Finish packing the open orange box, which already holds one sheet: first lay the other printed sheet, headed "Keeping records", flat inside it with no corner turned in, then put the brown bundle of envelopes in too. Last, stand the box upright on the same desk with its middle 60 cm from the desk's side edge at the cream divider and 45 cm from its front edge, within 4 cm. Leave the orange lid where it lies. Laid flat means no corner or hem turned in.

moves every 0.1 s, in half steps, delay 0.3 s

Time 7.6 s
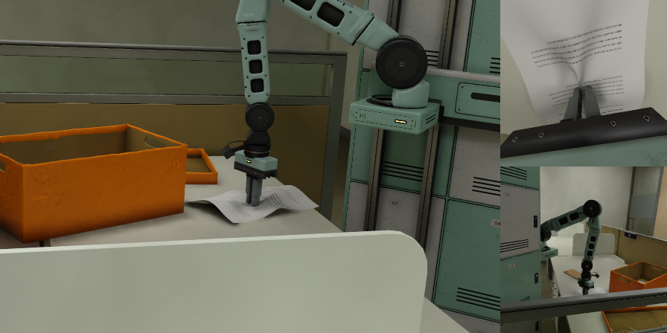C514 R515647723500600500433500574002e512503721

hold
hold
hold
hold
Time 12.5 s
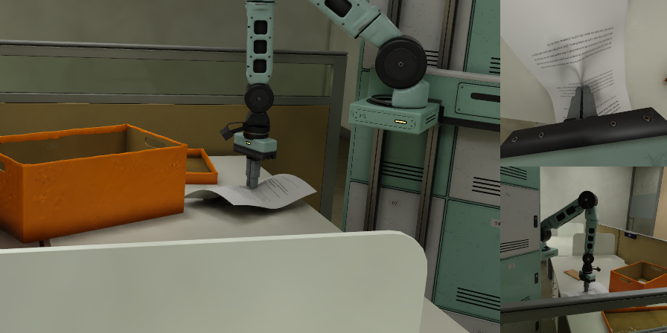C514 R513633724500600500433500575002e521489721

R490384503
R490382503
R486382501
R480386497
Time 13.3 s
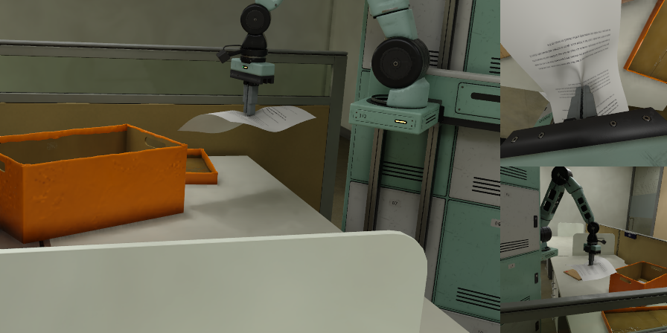C514 R508586724500600500433500575002e560460719

R391496458498500504500
R391502458
R393502458498500504500
R391502458498500504500
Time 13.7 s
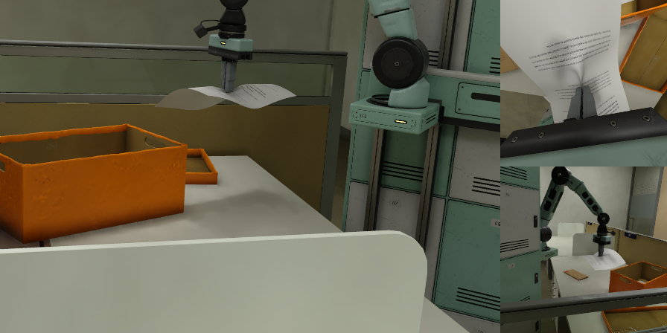C514 R491575719499600499433500575002e557461717

R391502458498500506500
R393502460498500506500
R393500460
R391500460498500504500
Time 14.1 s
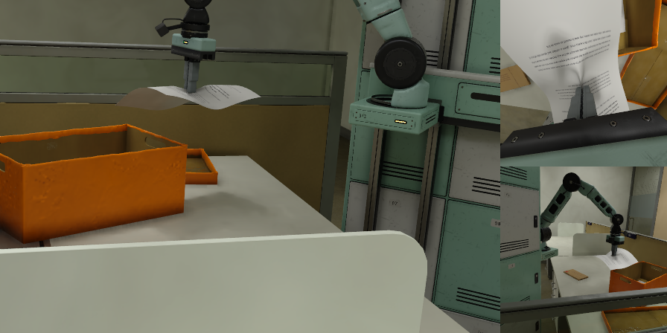C514 R469575710497600498433499575002e542469716

R391502458498500504500
R393502458498500506500
R395502460
R399500463498500504500
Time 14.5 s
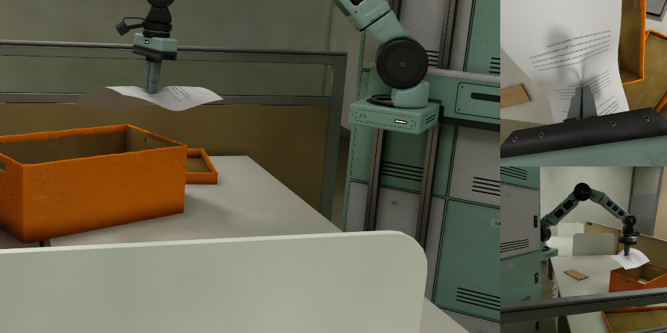C514 R447576701495600497433498575002e527481712

R413500468498500504500
R432498473498500504500
R461498485498500504500
hold
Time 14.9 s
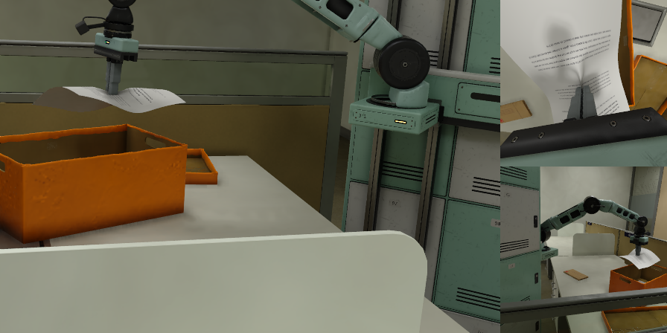C514 R425577693493600497433498575002e513499706

hold
hold
hold
hold
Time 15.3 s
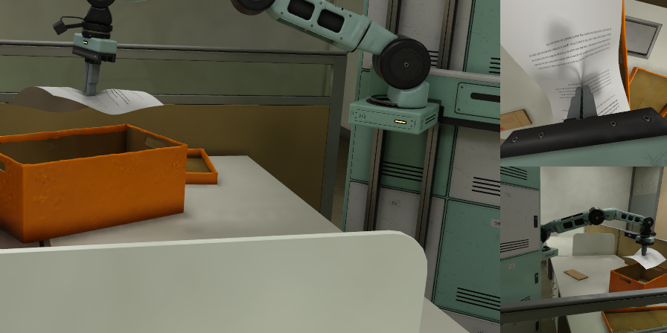C514 R416577689491600496433497575002e506513702

hold
R502496502
R502496504
hold
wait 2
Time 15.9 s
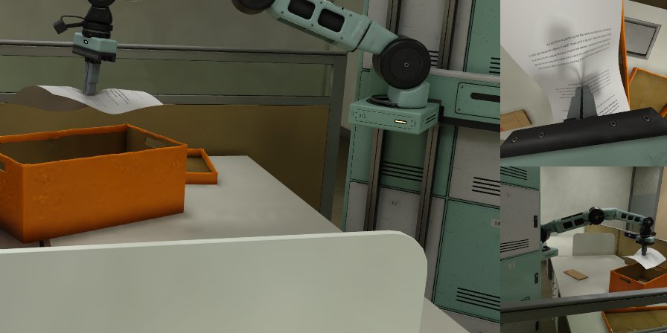C514 R416577690491599496433497575002e506513703

R502522500
R502550498
R500580498
R498594498500500502500
R500606498
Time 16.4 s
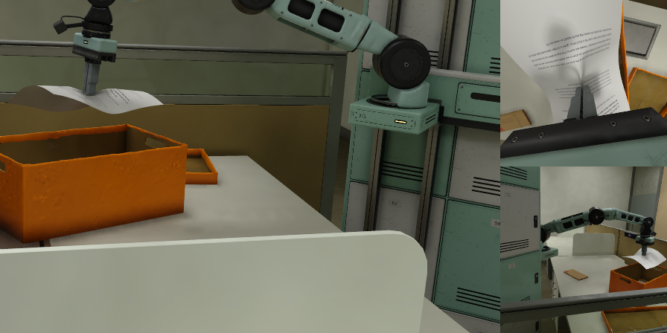C514 R416578690490599495433497575002e506513703

R500606496
R498608496498500502500
R498608496
R498604498
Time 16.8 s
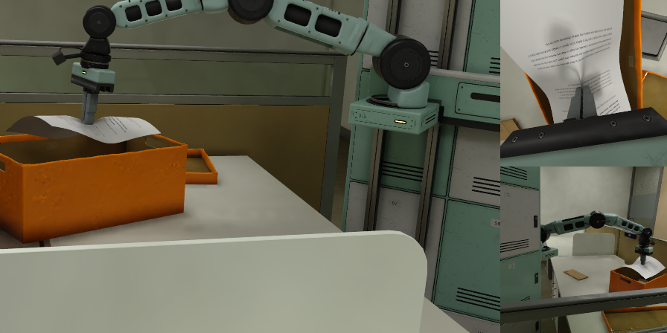C514 R415597689490599496433497575002e504520703

R500596498500500504500
R500582500498500504500
R502568500498500504500
R502558500498500504500
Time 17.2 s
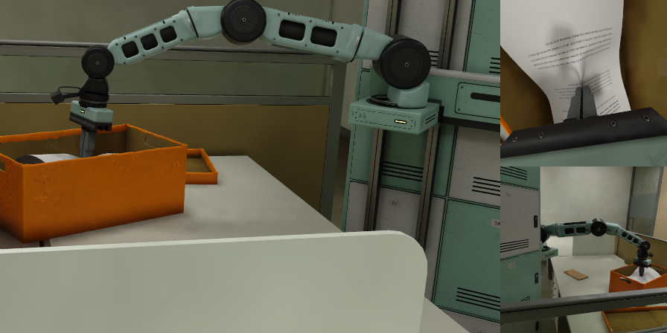C514 R414619688490599495433497575002e501533702

R502548500498500506500
R502528500
R502510502
hold
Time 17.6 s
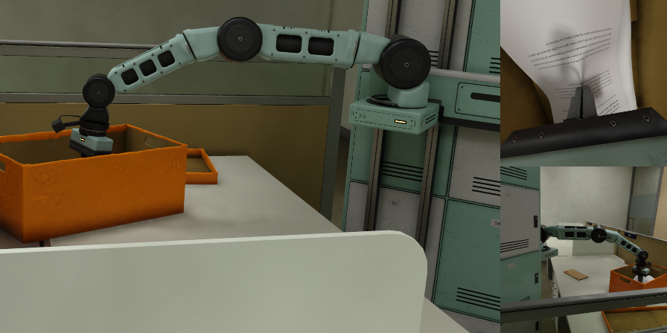C514 R414634688487599494433496575002e500542702

hold
hold
hold
hold
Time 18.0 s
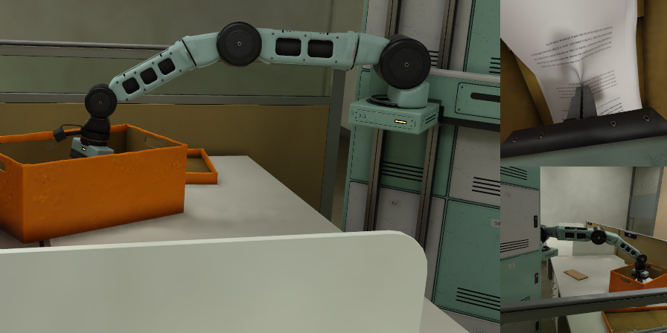C514 R414638688486599494434495575002e500544702

R502496500500500500540
R502496500500500500540
R502498500500500500540
R502498500500500500540
R502498500500500500540
R502496500500500500540
R502496502500500500540
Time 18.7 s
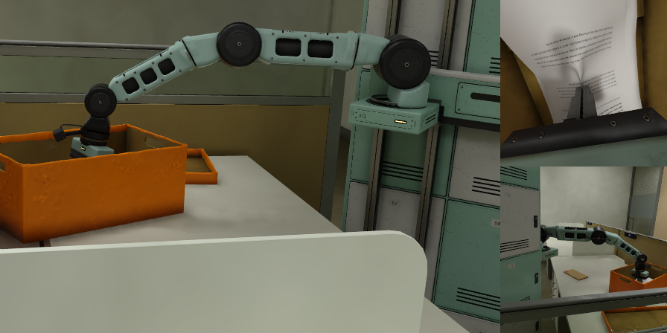C514 R414638688486599494434495575007e500544702

R502496502500500500540
R502496502500500500525
hold
R502498500
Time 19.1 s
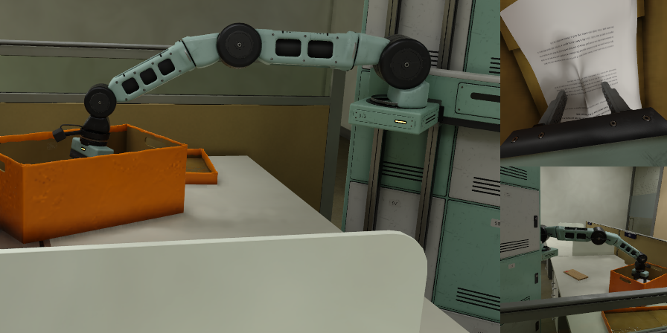C514 R414638688486599494434495575082e500545702

hold
R502496500
R506472500
R510440497502500500500
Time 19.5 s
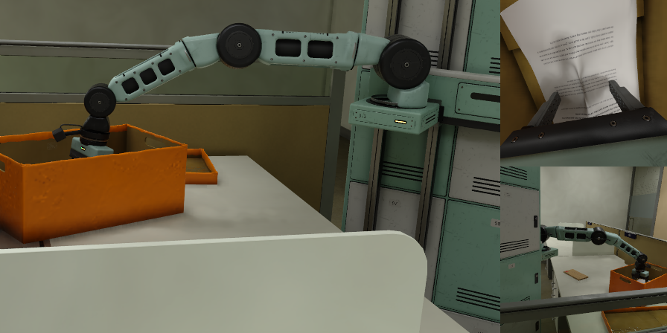C514 R414638688486599494434495575090e500545702

R512402497504500500500e508414505
R516380495504500498500
R522368494504500496500
R531368488504498496500
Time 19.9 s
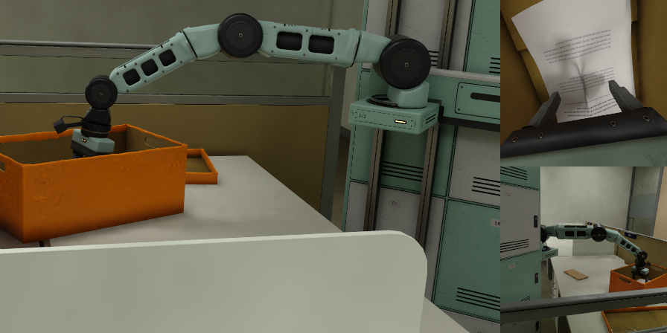C514 R415628688486599495434495574090e500535702

R552380470504498496500
R575402450504500494500
R597436433504500494500
R609468424
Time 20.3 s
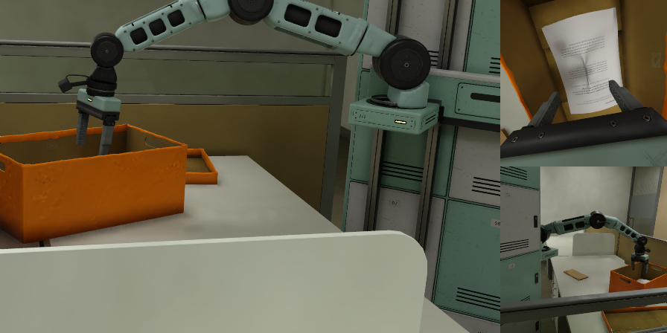C514 R419606686488599497433494574090e504519702

R615490421502498496500
R617498421500498494500
R619502423
R621510425500500496500
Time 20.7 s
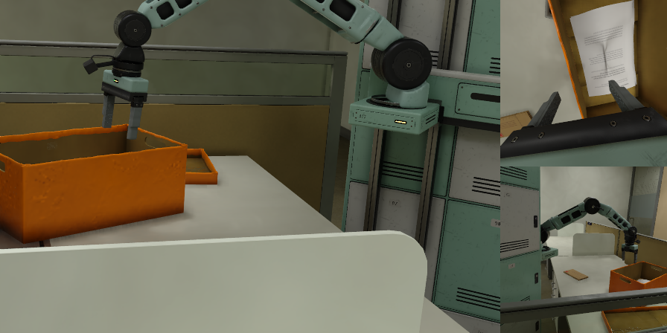C514 R439595673491600499433494574090e514497696

R623520431502498496500
R624528437502498496500
R624538445500500496500
R625546453500500496500e527486464
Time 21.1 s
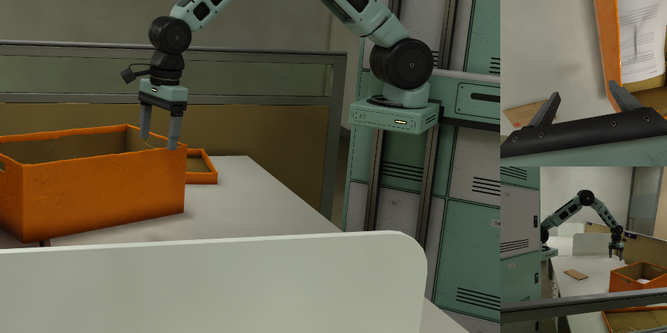C514 R462597657493600499432496573090e525485688

R623554461500498496500
R622560467500498496500
R620564471
R620568473500500496500
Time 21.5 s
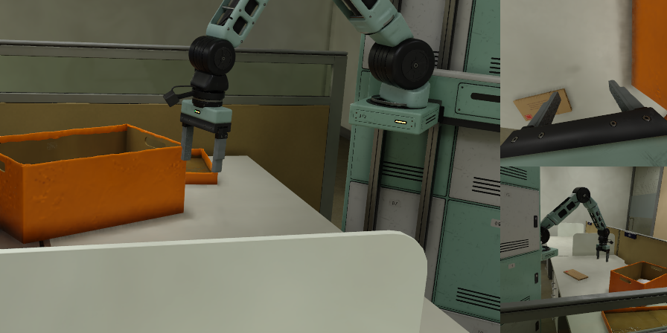C514 R487605647496600500432497573090e532480680

R618568473
R620570475500498496500
R613568476
R599570479500500498500
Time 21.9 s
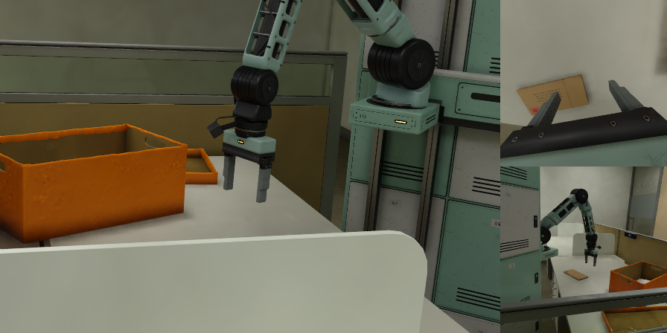C514 R510619641498600500431499573090e537482669

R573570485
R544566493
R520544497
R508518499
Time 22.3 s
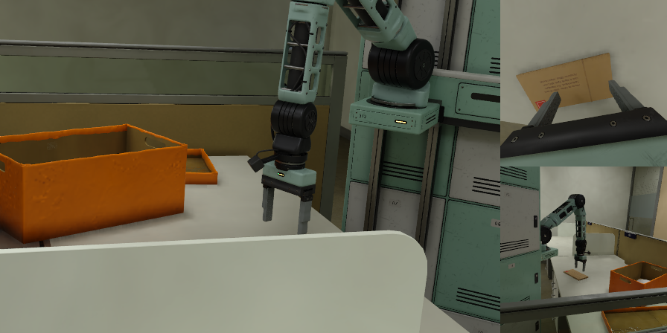C514 R531633637500600500431500572090e542489652

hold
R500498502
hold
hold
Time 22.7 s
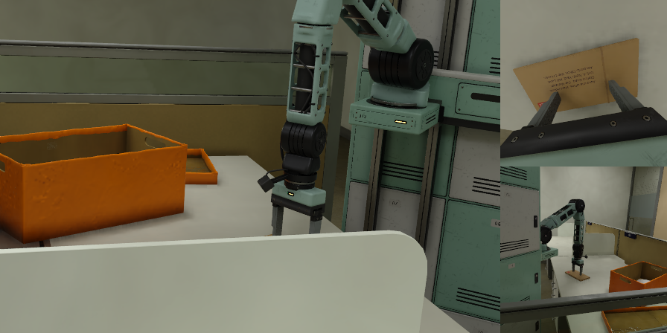C514 R535641636500600500431500572090e542497644

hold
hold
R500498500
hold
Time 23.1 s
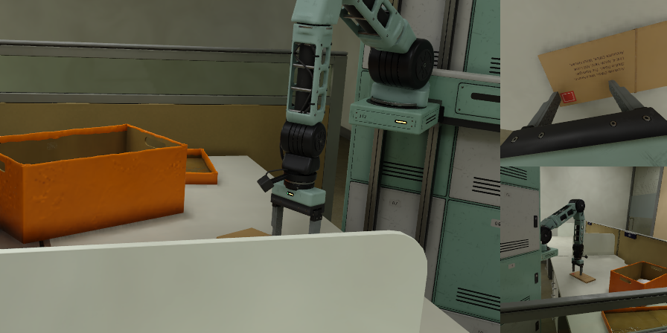C514 R535641636500600500431500572090e542497644

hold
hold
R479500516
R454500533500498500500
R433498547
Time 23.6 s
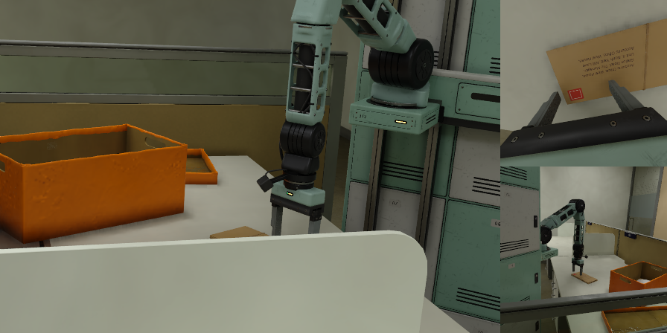C514 R535641636500600500431500572090e542497644

R428498551
R435498547
R451498538
R472498522
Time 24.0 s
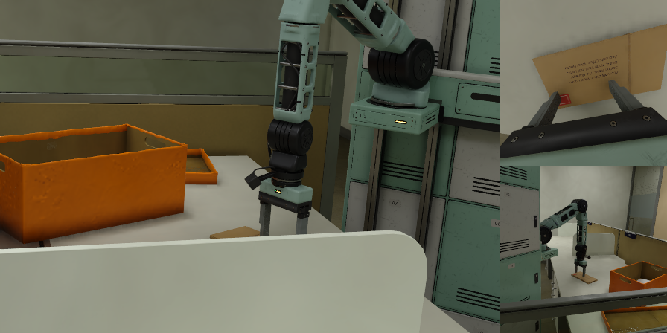C514 R527641641500600500430500572090e535498650

hold
R500498502
hold
R502498500500498500500
